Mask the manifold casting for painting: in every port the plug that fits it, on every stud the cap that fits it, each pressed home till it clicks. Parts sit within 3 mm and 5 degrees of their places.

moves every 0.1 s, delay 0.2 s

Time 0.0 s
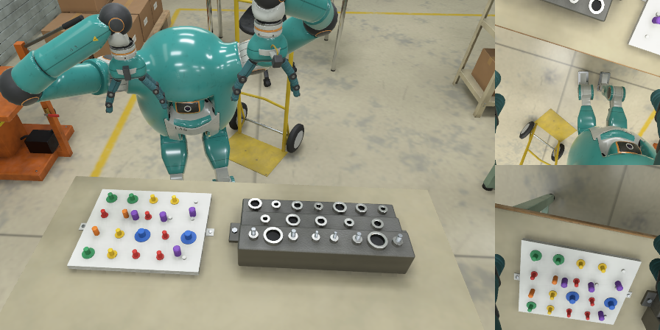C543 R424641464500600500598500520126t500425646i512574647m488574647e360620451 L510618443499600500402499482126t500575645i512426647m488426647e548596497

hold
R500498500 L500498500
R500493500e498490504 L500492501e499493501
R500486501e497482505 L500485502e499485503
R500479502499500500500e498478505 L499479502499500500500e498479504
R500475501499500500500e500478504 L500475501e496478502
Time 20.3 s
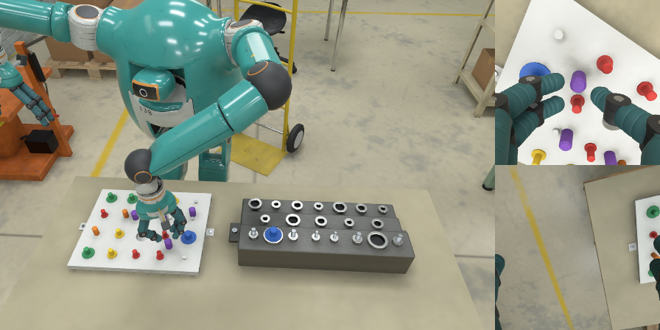C543 R355636445500600500597500477126t500425646i512574647m488574647e308588503 L448686389504600501407504464022t500520645i512481646m488481647e509595409

L499514501
L500517500
L500517500t500497500i500504500m500504500
L501514500t500496500m500505500
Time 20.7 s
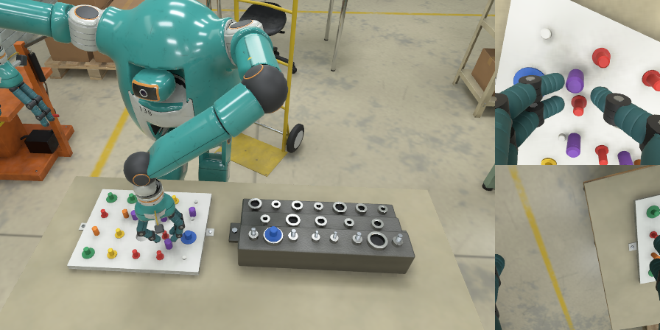C543 R355636445500600500597500477126t500425646i512574647m488574647e308588503 L447691390504600501404504472022t500520645i512481646m488481647e508597408

L500509500i500504500m500505500
L500505500t500496501i500504501m500505500
Lt500496501i500504501m500505500
Lt500496500i500505500m500505500
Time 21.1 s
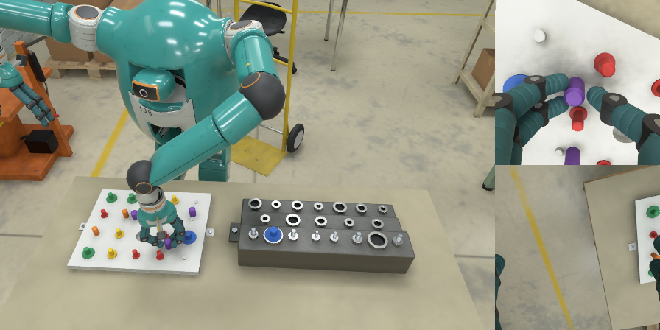C543 R355636445500600500597500477126t500425646i512574647m488574647e308588503 L447695390504600501404504472013t500516645i512485647m488486647e507600408

Lt500499499i500502499m500501499
L500499500t500493496i500506497m500506497
L500497500t500486493i500511495m500510495
L500493500500499500500t500482492i500513494m500513495
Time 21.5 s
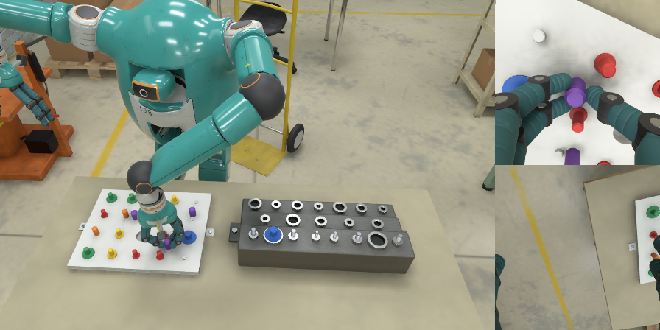C543 R355636445500600500597500477126t500425646i512574647m488574647e308588503 L447695390504600501404504472010t500515645i512487647m488488646e507600408

L501488500500494500500i500514495m500511496
L503482499500488500500t500485493i500514494
L515476499501486500500
L528473498501485500500
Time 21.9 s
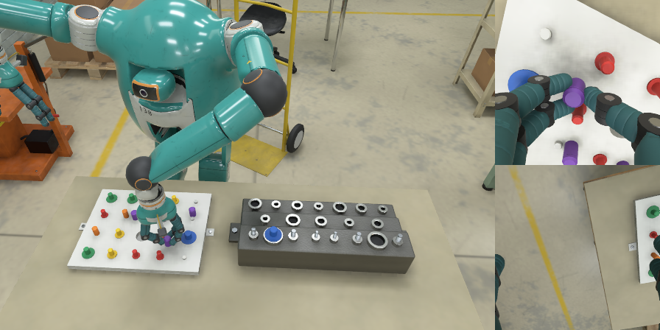C543 R355636445500600500597500477126t500425646i512574647m488574647e308588503 L447690390504600501407504463006t500512644i512487647m488491646e508597408

L538476498500485500500e535480512
L543479497500485500500e537482515
L544482497500485500500
L543482497500486500500
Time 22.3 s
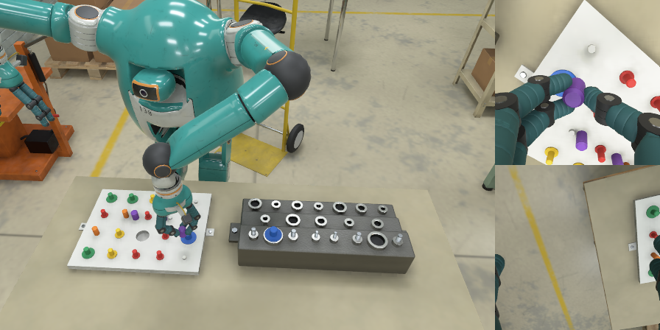C543 R355636445500600500597500477126t500425646i512574647m488574647e308588503 L463679389503600502418504443006t500512644i512487647m488491646e523589413

L544483498501486499500
L544482497501485499500
L544482497500485500500
L544483498500486500500
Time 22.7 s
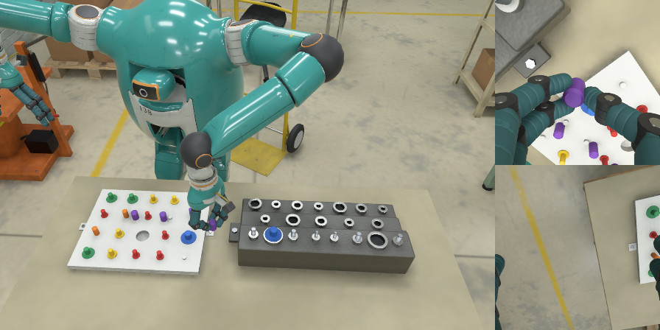C543 R355636445500600500597500477126t500425646i512574647m488574647e308588503 L482671387503600503432504427006t500512644i512487647m488491646e539585422

L539486498500486499500e523495520
L530490498500486499500e515495515
L516494498500491500500
hold
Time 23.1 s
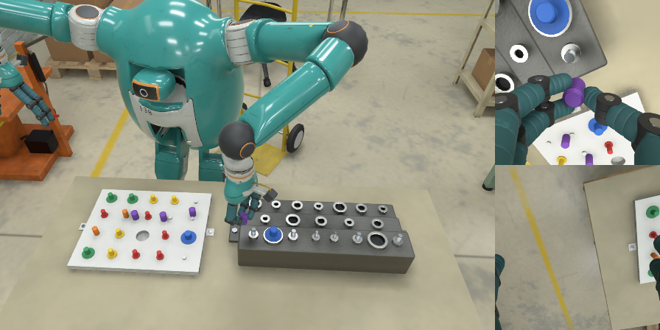C543 R355636445500600500597500477126t500425646i512574647m488574647e308588503 L498665386502600503450504414006t500512644i512487647m488491646e550583431

hold
hold
L503507499501500498500
L506514498502500497500
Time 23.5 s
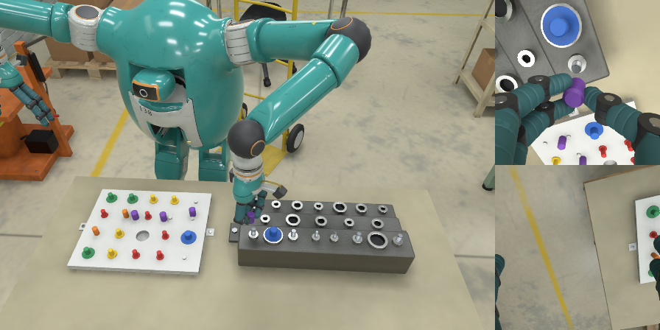C543 R355636445500600500597500477126t500425646i512574647m488574647e308588503 L500665386502600503452504412006t500512644i512487647m488491646e551583432

L505515498
L502512499501500499500
L500510500
L500510500t500486494i500515493
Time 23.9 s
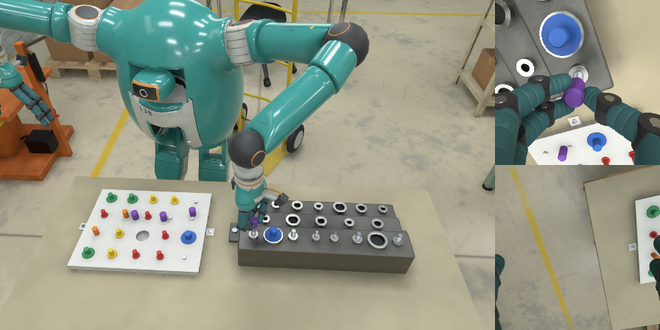C543 R355636445500600500597500477126t500425646i512574647m488574647e308588503 L502670385505600506452507412006t500512644i512487647m488491646e550585429

L500511500
L500512500
L500513500
L500513500
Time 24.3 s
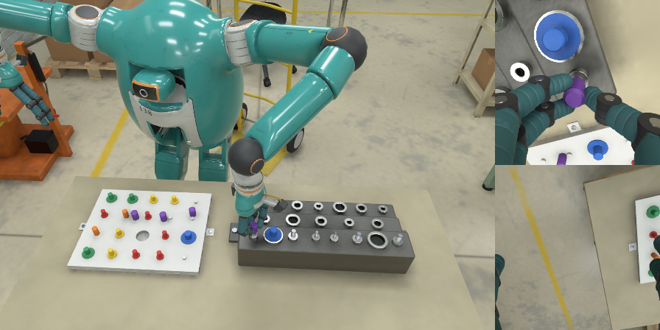C543 R355636445500600500597500477126t500425646i512574647m488574647e308588503 L501675385505600506452507412006t500513645i512488646m488491646e549587428

L500508500t500485493i500513495m500510495
hold
hold
hold
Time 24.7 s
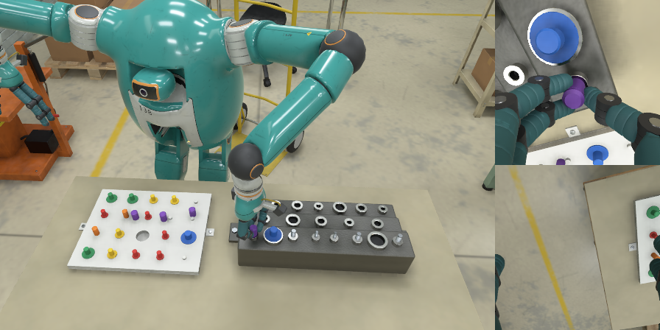C543 R355636445500600500597500477126t500425646i512574647m488574647e308588503 L501677385505600505452507412005t500512644i512488646m488492645e548587427

L501501501
L500497500
L500497500
hold
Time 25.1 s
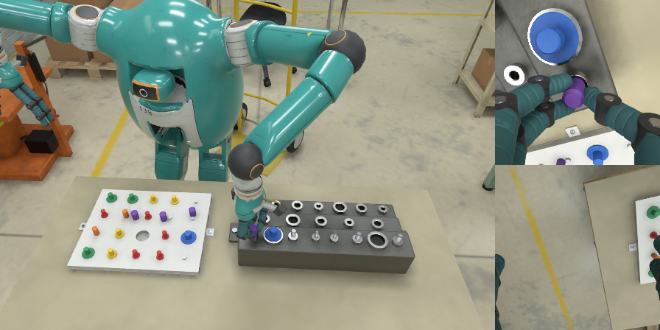C543 R355636445500600500597500477126t500425646i512574647m488574647e308588503 L501677385505600506452507413005t500512644i512487646m488491645e548587428

hold
hold
L500500500m500510496
Lt500490496i500509497m500505498
L500499500t500500499i500501499m500497500
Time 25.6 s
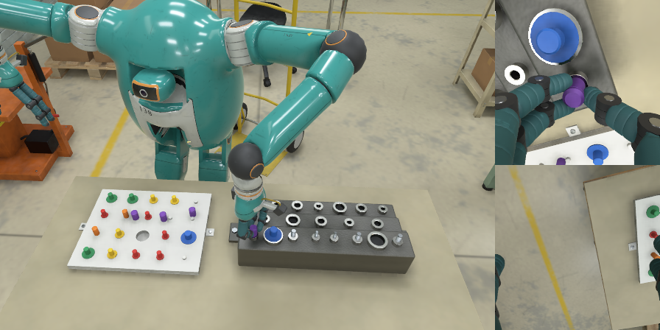C543 R355636445500600499597500477126t500425646i512574647m488574647e308588503 L501677385505600506452507412006t500512644i512487646m488491645e549587428

L500497500t500507501i500495500m500491501
L500490500t500507501i500495500m500491501
L498483501t500506501i500495500m500492501
L492482506
L483484512m500498500e497489502
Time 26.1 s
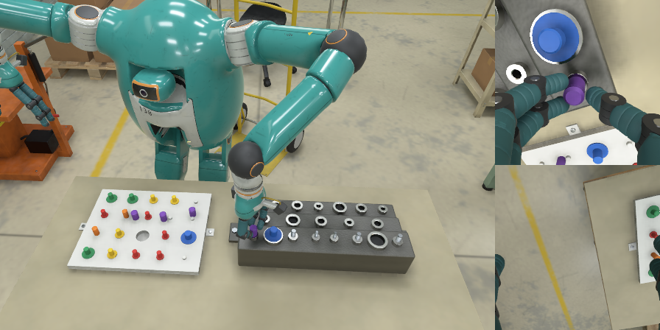C543 R355636445500600500597500477126t500425646i512574647m488574647e308588503 L501673385505600505452507412018t500518645i512483647m488483646e549586429

L472491519e491489497
L464502525499500501500
L463513527
L463516527
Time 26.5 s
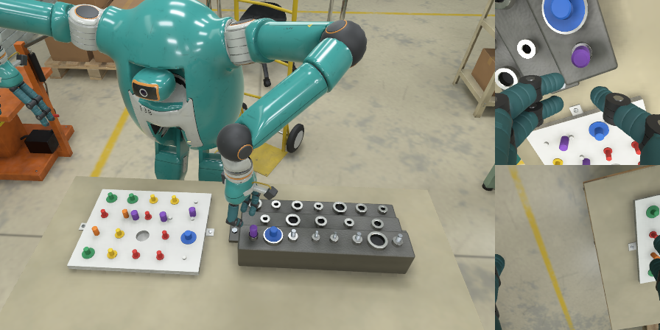C543 R355636445500600500597500477126t500425646i512574647m488574647e308588503 L492668392505600505452507412023t500520645i512480647m488480647e546582427

L463519527500500501500
L463520526
L464519526500500501500e469504482
L464518526499501501500
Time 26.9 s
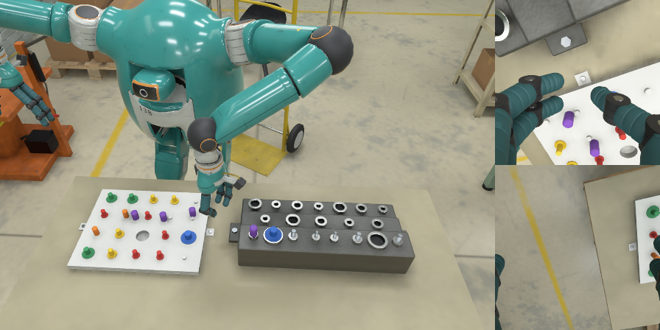C543 R355636445500600500597500477126t500425646i512574647m488574647e308588503 L476676404504600504452506412023t500520645i512480647m488480647e536585420

L469516523499501502500
L476513518
L486507510
Lm500501500
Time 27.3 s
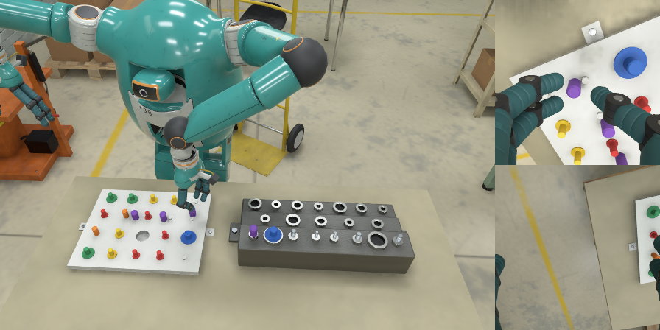C543 R355636445500600500597500477126t500425646i512574647m488574647e308588503 L462683414503600503451504413023t500520645i512480647m488480647e523587414

hold
hold
hold
L501510499
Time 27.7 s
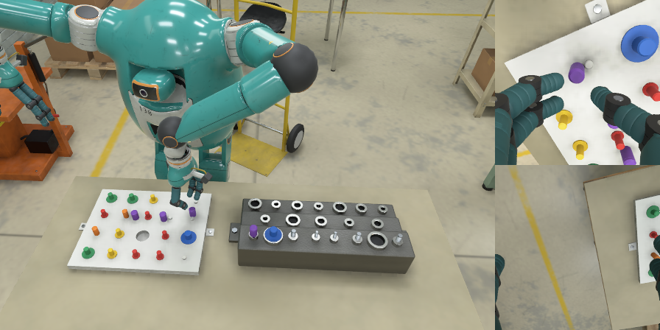C543 R355636445500600500597500477126t500425646i512574647m488574647e308588503 L460684416502600503451504413023t500520646i512480647m488481647e522587413

L502520499
L502522499
L500518500t500496500i500505500m500504500e494508496
L500513501t500495500m500505500
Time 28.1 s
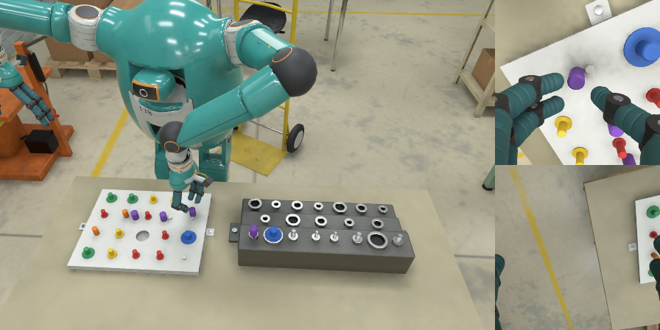C543 R355636445500600500597500477126t500425646i512574647m488574647e308588503 L460690416502600504452504413023t500520646i512480647m488481647e521592412

L500509500t500495500i500505500m500505500
Lt500495500i500506500m500505500
Lt500495500i500506500m500505500
L500500500t500497500i500503500m500505500
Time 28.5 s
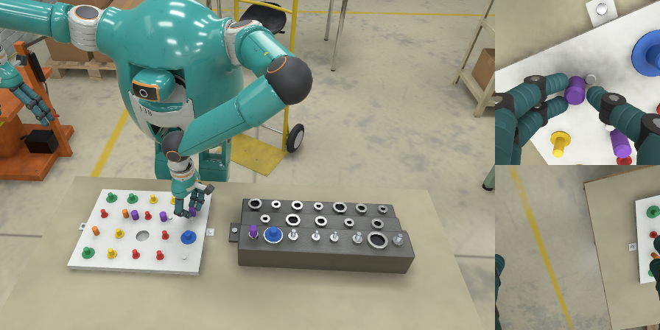C543 R355636445500600500597500477126t500425646i512574647m488574647e308588503 L460695416502600504452504413013t500515646i512485647m488486647e520594411

Lt500498499i500502499m500501499
L500500500t500492496i500507497m500505497
L500497500t500486493i500512495m500510495
L500493500t500483492i500514494m500513495
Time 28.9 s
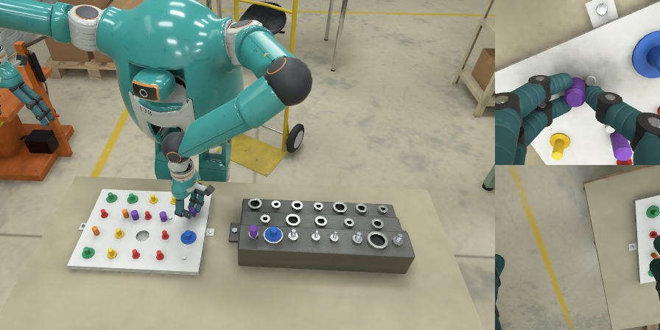C543 R355636445500600500597500477126t500425646i512574647m488574647e308588503 L460695416502600503452504413009t500514646i512487647m488488647e520594411

L501486500i500514494m500511496
L504481498
L516475491t500490496i500510496m500507498
L530471486m500507497
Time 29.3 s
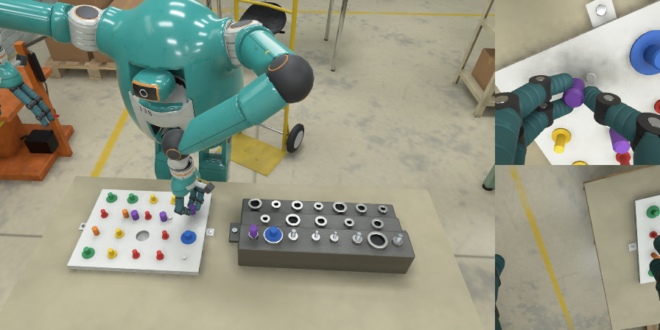C543 R355636445500600500597500477126t500425646i512574647m488574647e308588503 L461691415502600503451504413006t500512645i512488647m488490646e522590413

L539472482
L541475481e538487525
L542477480t500488495i500511495e535490526
L542477479i500512495m500508497e532494526
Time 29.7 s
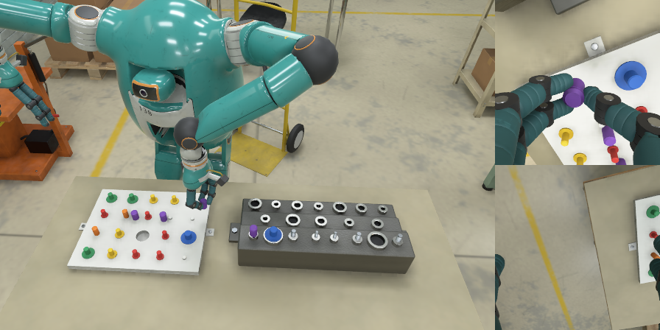C543 R355636445500600500597500477126t500425646i512574647m488574647e308588503 L474679409502600503451504413006t500512645i512488647m488490646e539584422

L543477479500499499500t500487494e530496526
L543480480e525497524
L545486479
L546491478
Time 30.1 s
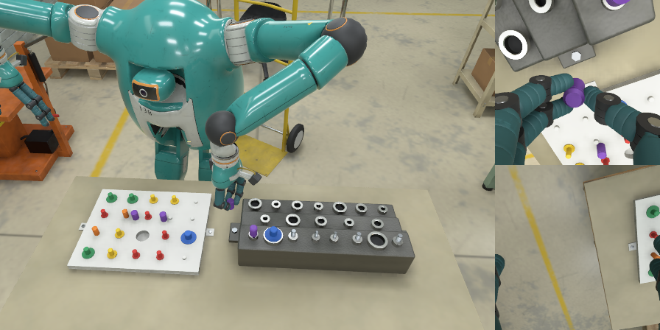C543 R355636445500600500597500477126t500425646i512574647m488574647e308588503 L492669400502600503452504412006t500512645i512488647m488490646e552582434

L548496478
L546497478
L540498481
L532499485t500486494i500513495m500510496
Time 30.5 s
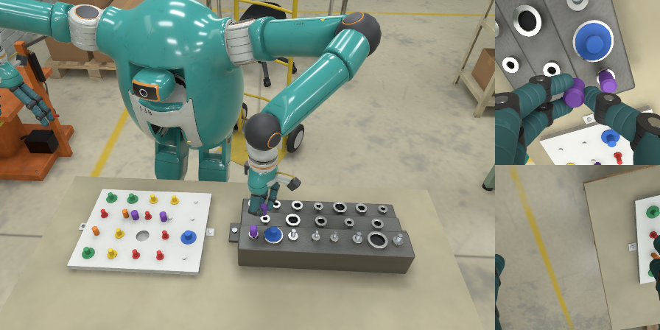C543 R355636445500600500597500477126t500425646i512574647m488574647e308588503 L513665390502600503452504412006t500512645i512488647m488490646e560584441

L518500492t500485493
L505500497i500513494
hold
hold
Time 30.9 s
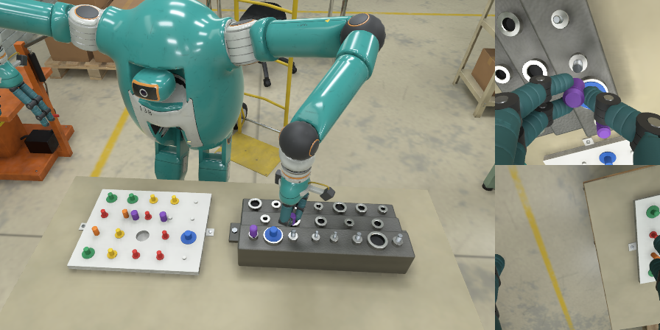C543 R355636445500600500597500477126t500425646i512574647m488574647e308588503 L524665384502600503452504412006t500512645i512488647m488490646e562585443

L503506499501500499500
L506513497
L505514498500500499500
L501512499
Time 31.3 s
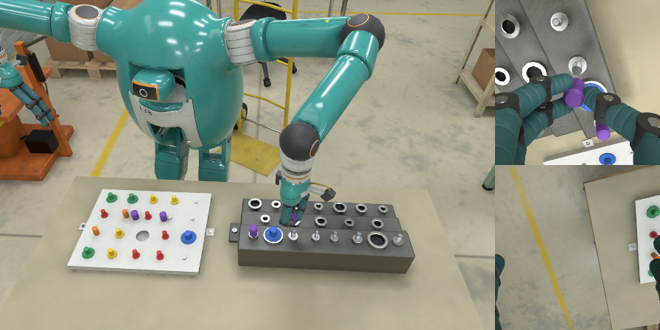C543 R355636445500600500597500477126t500425646i512574647m488574647e308588503 L525667384503600504452505412006t500512645i512488646m488490646e561586441

L500510500
L500509500e497499496
L500510500
L499512500
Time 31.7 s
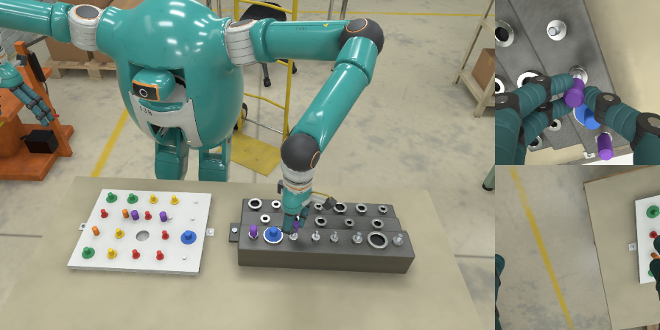C543 R355636445500600500597500477126t500425646i512574647m488574647e308588503 L526672383503600504452505412006t500512645i512488646m488490646e560586440

L500514500
L500513500
L500508500
hold
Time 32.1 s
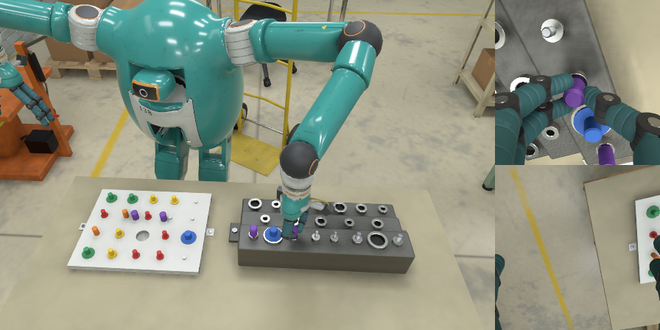C543 R355636445500600500597500477126t500425646i512574647m488574647e308588503 L525677383503600504452505412005t500512645i512488646m488490646e560587439

hold
hold
L500501501i500514495m500511496
L500497500
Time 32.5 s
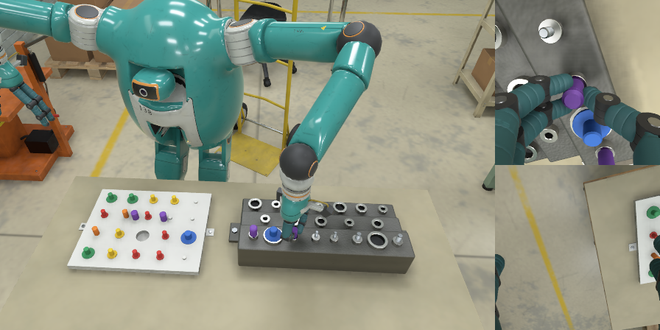C543 R355636445500600500597500477126t500425646i512574647m488574647e308588503 L525677383503600503452505412005t500511644i512488646m488489646e559588438

L500498500
L500498500
Lt500490496i500511496m500508497
hold
